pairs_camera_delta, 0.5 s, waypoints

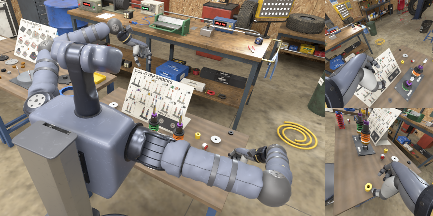R 319 270 1041, -41 80 45, -30 -58 76, 28, tips 15 17 124, 16 76 125, 7 43 74, -10 40 66, -21 39 60. L -93 -230 1154, 19 93 30, -80 33 -50, 28, tips 15 -17 124, 15 -77 125, 6 -43 74, -10 -40 66, -21 -39 59. Base. Camera 1687, 5 -80 -60

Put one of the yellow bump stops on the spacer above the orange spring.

R: position x=-26 y=+50 z=+23 rotation rx=+0.2 ry=-3.5 rz=-3.2 grip=+1 thumb thumb_x=+0 thumb_y=+0 thumb_z=+0 index index_x=+0 index_y=+0 index_z=+0 middle middle_x=+0 middle_y=+0 middle_z=-1 ring ring_x=+0 ring_y=+0 ring_z=+0 little little_x=+0 little_y=+0 little_z=+0 | L: position x=-1 y=-5 z=-1 rotation rx=+0.1 ry=+0.0 rz=+0.0 grip=+1 thumb thumb_x=+0 thumb_y=+0 thumb_z=+0 index index_x=+0 index_y=+0 index_z=+0 middle middle_x=+0 middle_y=-1 middle_z=-1 ring ring_x=+0 ring_y=+0 ring_z=+0 little little_x=+0 little_y=+0 little_z=+0 | base forward=+0 left=+0 turn_left=+0.0
